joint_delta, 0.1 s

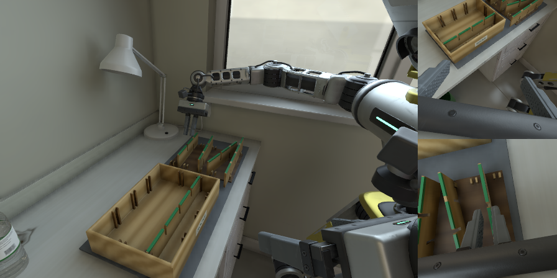R joints 91 51 -99 58 -58 75 -75, 562 -337 114, 11 45 -88, 97 -25 0, 14. L joints 9 60 27 136 -74 88 -23, 329 228 267, 38 -66 -65, -91 -39 -14, 110. Torso joints 358. Camera 449 420 492, 4 -88 -47, -100 -7 4

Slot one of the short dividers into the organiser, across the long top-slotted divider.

R493497500496500496494500 L500500500500500500500500
